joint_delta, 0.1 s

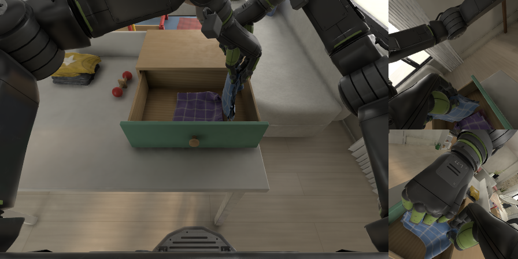R joints 85 22 -54 57 98 -95 -55, 574 -107 1077, 1 0 -100, -2 100 0, 0, tips 16 35 123, 21 48 125, 3 43 124, -13 47 122, -28 49 109. L joints 102 10 -89 76 115 -62 -25, 474 -111 1076, 0 0 -100, -2 100 0, 0, tips 15 -41 125, 23 -54 126, 3 -51 126, -12 -48 122, -28 -49 109. Torso joints 418. Base. Head 0 54. Camera 98 -2 1377, 59 0 -81, 0 -100 0

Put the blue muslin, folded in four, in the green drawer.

R486511484513513522494500t503528487i497481490m502494496r500501500 L496503477511503524497500t504465482i496519491m502511494r500500500l500500500 T499 B500500500
